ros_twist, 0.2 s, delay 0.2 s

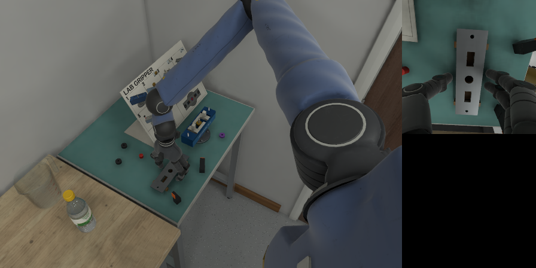R 397 -643 28, 0 0 -100, -84 54 0, 71, tips 0 -48 177, 15 46 179, -15 46 178. Base. Camera 313 60 1071, -4 -65 -76, -100 5 0

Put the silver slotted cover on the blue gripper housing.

twist: {linear: {x: 0.000, y: 0.000, z: 0.000}, angular: {x: 0.00, y: 0.00, z: 0.00}}
gripper: {position: 0.061}
thumb: {thumb_x: 0.000, thumb_y: 0.005, thumb_z: 0.000}
index: {index_x: 0.000, index_y: 0.000, index_z: 0.000}
middle: {middle_x: 0.000, middle_y: -0.005, middle_z: 0.000}
cmd_vel: {linear: {x: 0.000, y: 0.000}, angular: {z: 0.00}}
